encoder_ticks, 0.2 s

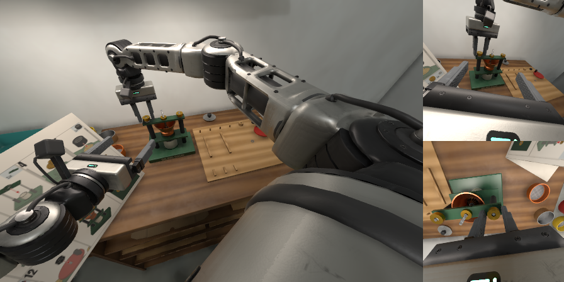R joints 95 22 -97 51 -83 89 -131, 596 -196 188, 0 0 -100, 36 93 0, 34. L joints 84 29 -106 124 -14 -47 -81, 431 -88 241, 63 -76 -17, -77 -64 0, 106. Torso joints 404. Base. Head -44 44. Camera 99 -57 501, 52 -50 -69, -70 -72 0
3127,2298,947,2623,1101,3058,561,34,3009,2375,837,3461,1893,1515,1124,106,404,0,0,2048,1547,2548

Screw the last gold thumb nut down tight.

3123,2298,955,2621,1095,3062,333,34,3009,2375,837,3461,1893,1515,1124,106,404,0,0,2048,1548,2548
